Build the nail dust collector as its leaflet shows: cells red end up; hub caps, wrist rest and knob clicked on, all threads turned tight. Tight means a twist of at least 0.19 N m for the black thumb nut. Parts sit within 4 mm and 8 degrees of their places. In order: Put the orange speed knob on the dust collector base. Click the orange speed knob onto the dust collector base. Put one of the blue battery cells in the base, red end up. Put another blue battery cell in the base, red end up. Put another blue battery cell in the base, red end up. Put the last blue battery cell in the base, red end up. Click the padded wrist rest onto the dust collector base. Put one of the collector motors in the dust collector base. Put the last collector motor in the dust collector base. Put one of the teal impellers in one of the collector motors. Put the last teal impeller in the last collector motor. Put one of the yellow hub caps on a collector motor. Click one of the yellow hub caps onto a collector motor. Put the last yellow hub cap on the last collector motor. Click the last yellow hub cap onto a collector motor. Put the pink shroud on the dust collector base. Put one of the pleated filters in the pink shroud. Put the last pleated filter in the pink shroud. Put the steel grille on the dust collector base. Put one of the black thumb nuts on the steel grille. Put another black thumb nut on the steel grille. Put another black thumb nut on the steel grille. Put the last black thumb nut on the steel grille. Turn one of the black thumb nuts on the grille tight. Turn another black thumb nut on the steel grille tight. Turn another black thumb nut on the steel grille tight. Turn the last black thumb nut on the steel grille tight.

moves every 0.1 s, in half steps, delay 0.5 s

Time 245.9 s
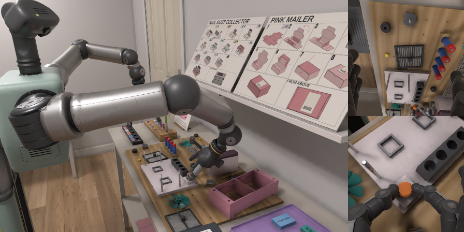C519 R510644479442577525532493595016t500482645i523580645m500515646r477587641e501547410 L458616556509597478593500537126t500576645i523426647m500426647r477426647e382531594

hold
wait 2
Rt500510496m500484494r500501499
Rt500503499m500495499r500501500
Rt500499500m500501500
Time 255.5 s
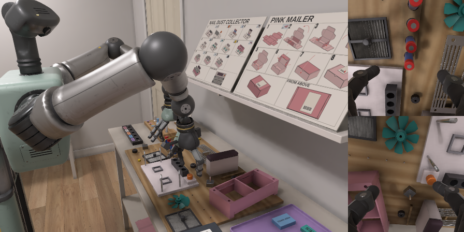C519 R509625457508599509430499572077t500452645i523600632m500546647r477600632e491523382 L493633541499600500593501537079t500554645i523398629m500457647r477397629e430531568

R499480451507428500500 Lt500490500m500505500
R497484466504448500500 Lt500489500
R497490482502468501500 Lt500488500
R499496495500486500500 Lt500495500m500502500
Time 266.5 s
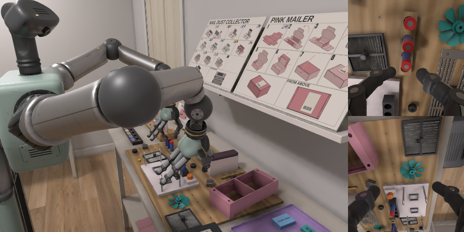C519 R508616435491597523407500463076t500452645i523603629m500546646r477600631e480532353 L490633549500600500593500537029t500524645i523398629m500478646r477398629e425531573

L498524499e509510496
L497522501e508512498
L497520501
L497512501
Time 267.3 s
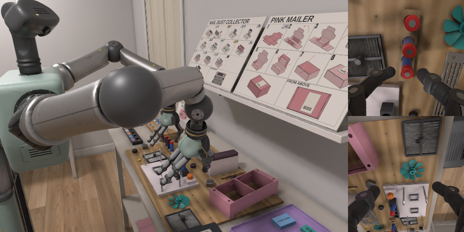C519 R508616435491597523407500463076t500452645i523603629m500546646r477600631e480532354 L490640548500600500593500537030t500525645i523398629m500477646r477398629e428534573

Lt500495500m500504500
Lt500495500
Lt500495500m500504500
Lt500495500m500504500
Lt500495500m500504500
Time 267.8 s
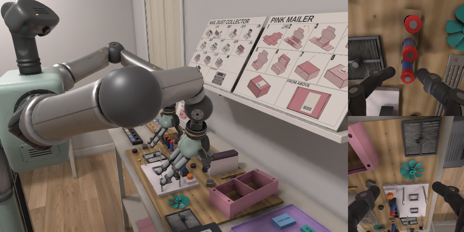C519 R508616435491597523407500463076t500452645i523603629m500546646r477600631e480532354 L490641548500600500593500537030t500525645i523398629m500477646r477398629e428535573

Lt500495500m500504500
Lt500495500m500504500
Lt500498499m500503499
Lt500493497i500504503m500511496r500502502
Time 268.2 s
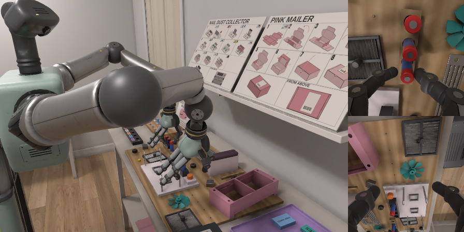C519 R508616435491597523407500463076t500452645i523603629m500546646r477600631e480532354 L490641548500600500593500537019t500519645i523398629m500482646r477398629e428535573

Lt500489495i500506505m500518492r500506505
Lt500488495i500506505m500519492r500508506
L497488501t500487495i500506505m500519492r500507506
L498472499i500506505r500506505
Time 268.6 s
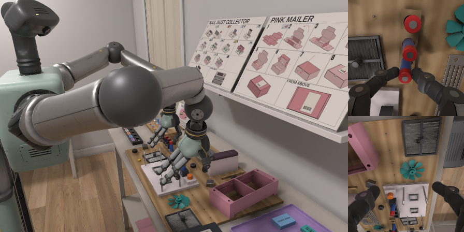C519 R508616435491597523407500463076t500452645i523603629m500546646r477600631e480532354 L490641548500600500593500537015t500516645i523398629m500484647r477398629e428535573

L498458499i500507505r500507504
L497450498i500507504
L499452490i500506504
L503456479i500506504
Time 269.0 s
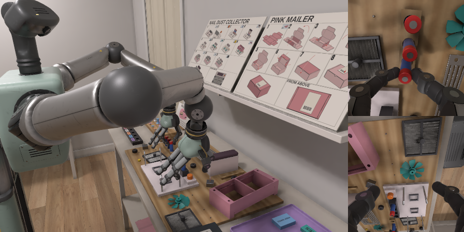C519 R508616435491597523407500463076t500452645i523603629m500546646r477600631e480532354 L490641548500600500593500537012t500515645i523404634m500485646r477405635e427534573

L507468457i500507504
L511482430i500504502
L515494409
L517498394i500502501e546498442
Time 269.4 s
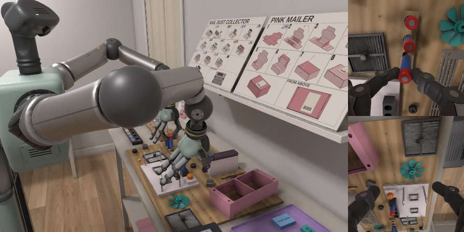C519 R508616435491597523407500463076t500452645i523603629m500546646r477600631e480532353 L490631547500600500593500537012t500515645i523412640m500485646r477415642e425529572

L518498387
L517496385
L516498391
L515500409498500499500
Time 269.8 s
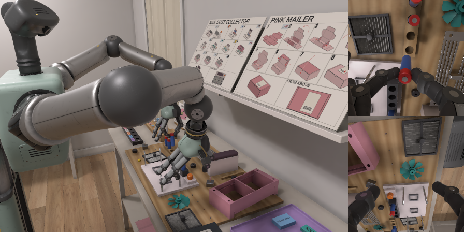C519 R508616435491597523407500463076t500452645i523603629m500546646r477600631e480532354 L493627534500600500593500537012t500515645i523417643m500485646r477416643e431528566

L511506434
L505516464
L501518487
hold
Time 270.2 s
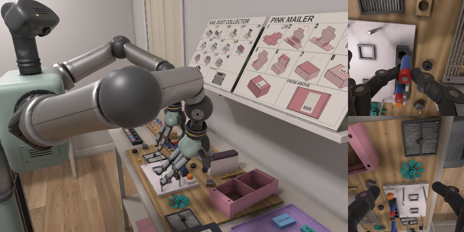C519 R508616435491597523407500463076t500452645i523603629m500546646r477600631e480532354 L497627509500600501593500537012t500515645i523419644m500485646r477416643e441528551

hold
hold
hold
L499500502499500502500
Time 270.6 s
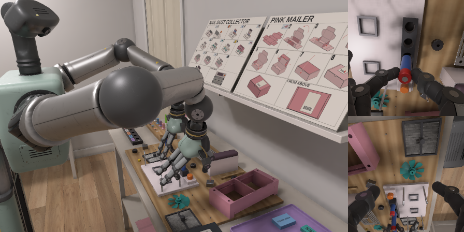C519 R508616435491597523407500463076t500452645i523603629m500546646r477600631e480532354 L499630499500600500593500537012t500515645i523419644m500485646r477416643e445531544

L501504503497500505500
L502508504499500506500
L502508504500500504500
L499510502
L497510501499500502500
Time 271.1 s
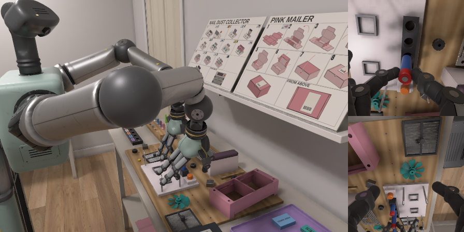C519 R508616435491597523407500463076t500452645i523603629m500546646r477600631e480532354 L499630499500600500593500537012t500515645i523419644m500485646r477416643e446531544

L497510501
L499508502
L497508501
L497510501
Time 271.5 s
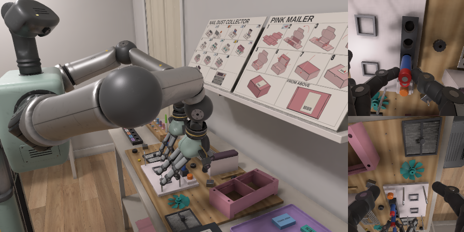C519 R508616435491597523407500463076t500452645i523603629m500546646r477600631e480532354 L500632500496600499593504537012t500515645i523419644m500485646r477416643e447533543

L496510502
L496510502
L497510501
L497508501
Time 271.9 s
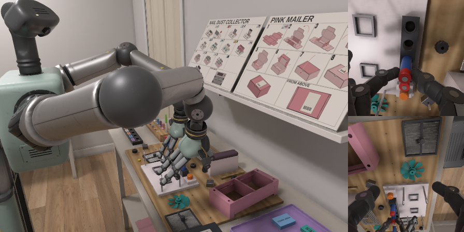C519 R508616435491597523407500463076t500452645i523603629m500546646r477600631e480532354 L500634500495600498593505537012t500515645i523419644m500485646r477416643e447535543

L497504501
hold
hold
L497500501t500489496i500501500m500517493r500495497
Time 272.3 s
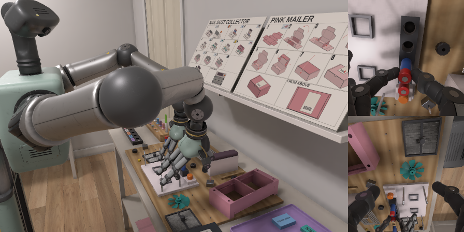C519 R508616435491597523407500463076t500452645i523603629m500546646r477600631e480532354 L500637500495600498593505537012t500515645i523419644m500485646r477416643e448536543

Lt500495498m500508497r500498499
Lt500501500i500499500m500500501r500500501
Li500499500m500499500
Lt500501500r500501501
Lt500501500m500499499r500502502
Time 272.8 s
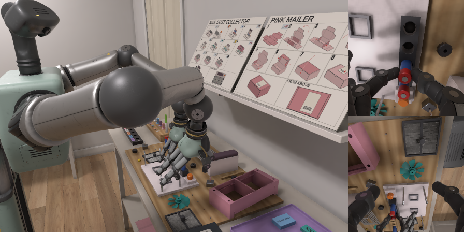C519 R508616435491597523407500463076t500452645i523603629m500546646r477600631e480532354 L500638500495600498593505537012t500515645i523419644m500485646r477416643e448537543

Lt500503500i500496498m500498500r500499499
Lt500507500i500493496m500494500r500494496
Lt500508500i500489493m500494500r500493495
Lt500506500i500490493m500496500r500486491
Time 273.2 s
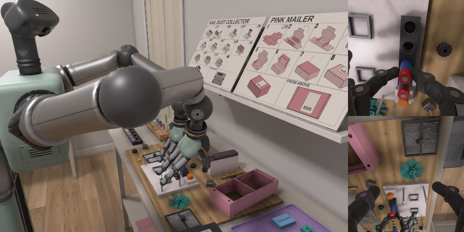C519 R508616435491597523407500463076t500452645i523603629m500546646r477600631e480532354 L500638500495600498593505537016t500516645i523419644m500483647r477417643e448537543

Lt500503500i500490493r500482487
Li500489491
Li500491493r500491492
hold
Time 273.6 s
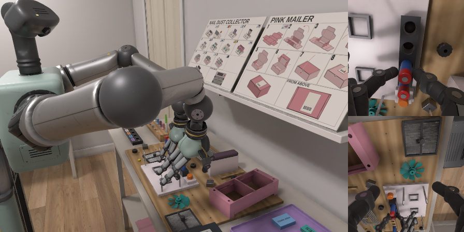C519 R508616435491597523407500463076t500452645i523603629m500546646r477600631e480532354 L500638500495600498593505537025t500521645i523413641m500479646r477416643e448537543

Li500497497r500496496
L497494501i500499499r500496496
L497490501r500493494
L497478501e497482493
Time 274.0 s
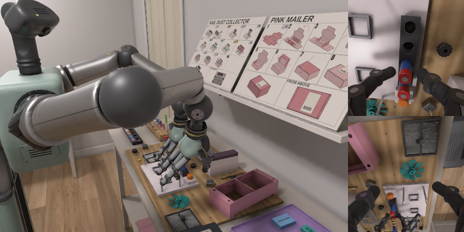C519 R508616435491597523407500463076t500452645i523603629m500546646r477600631e480532354 L500638500495600498593505537029t500524645i523401632m500478646r477401632e448537543

L496462502r500496496
L495454513
L491458527
L484476558501500498500
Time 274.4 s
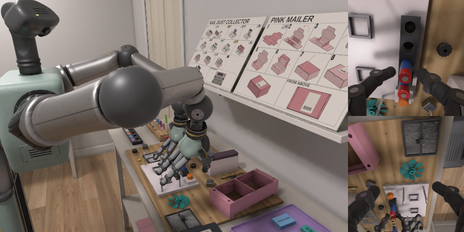C519 R508616435491597523407500463076t500452645i523603629m500546646r477600631e480532354 L500637500495600498593505537029t500524645i523398629m500478646r477402633e448537543

L476492591
L472502609501500498500
L471504620502500497500
L471504620
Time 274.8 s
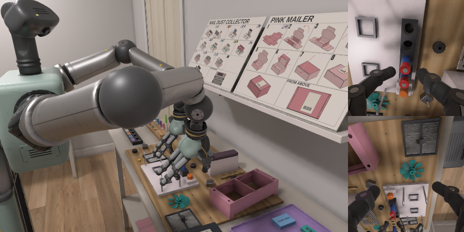C519 R508616435491597523407500463076t500452645i523603629m500546646r477600631e480532354 L500629502495600498593505537029t500524645i523398629m500478646r477398629e445530544

L469504619501500498500e448498564
L471504615501500498500e448496555
L471504611502500497500e450500549
L477510586e464506537
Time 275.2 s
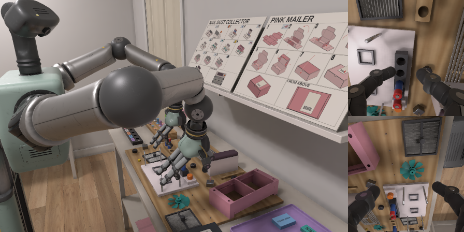C519 R508616435491597523407500463076t500452645i523603629m500546646r477600631e480532354 L495629524498600499593502537029t500524645i523398629m500478646r477398629e436529560

L485516552
L495514525
hold
hold
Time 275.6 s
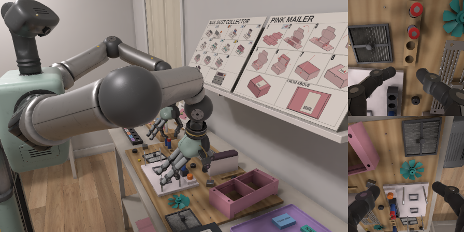C519 R508616435491597523407500463076t500452645i523603629m500546646r477600631e480532353 L489630549500600500593500537029t500524645i523398629m500478646r477398629e424528573

hold
L497512498e504518505
L497524498e507534509
L497528498
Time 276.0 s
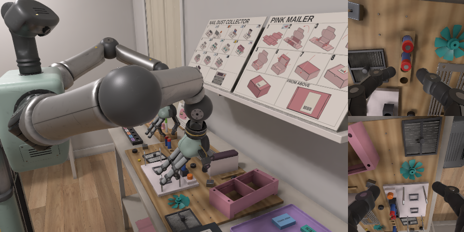C519 R508616435491597523407500463076t500452645i523603629m500546646r477600631e480532354 L487633557500600500593500537029t500524645i523398629m500478646r477398629e421530576

L498524499
L498522499
L498520499
L497512501
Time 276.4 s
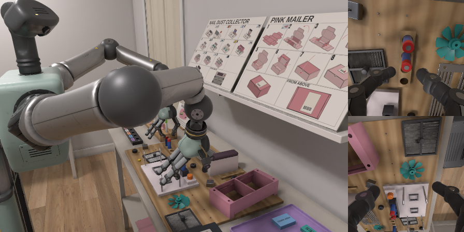C519 R508616435491597523407500463076t500452645i523603629m500546646r477600631e480532353 L487636556500600500593500537029t500524645i523398629m500478646r477398629e422533577

hold
hold
hold
Lt500496500m500503500
